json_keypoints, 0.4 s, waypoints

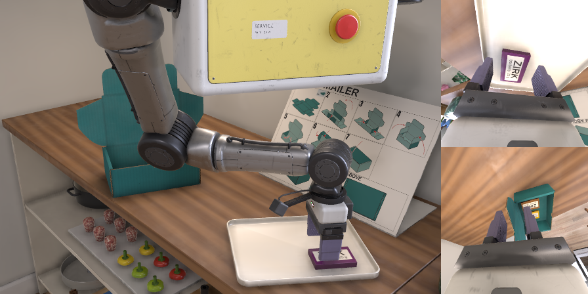R 552 -15 1049, 0 1 -100, -100 2 0, 34. L 22 -126 852, 0 0 -100, 99 -16 0, 74. Base. Camera -707 275 1402, 89 -23 -39, -25 -97 0
{"right": {"points": [552.6, -16.1, 1169.1, 578.9, -15.7, 1048.9, 525.2, -14.6, 1049.2]}, "left": {"points": [21.9, -125.8, 971.9, 68.6, -133.7, 852.0, -24.2, -118.7, 851.8]}, "base": [0.0, 0.0, 0.000]}

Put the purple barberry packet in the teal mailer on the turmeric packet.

{"right": {"points": [552.0, -16.7, 1168.7, 578.3, -16.3, 1048.5, 524.5, -15.3, 1048.8]}, "left": {"points": [23.5, -125.1, 941.7, 65.8, -132.2, 821.9, -18.1, -118.7, 821.6]}, "base": [-0.1, -0.1, 0.000]}
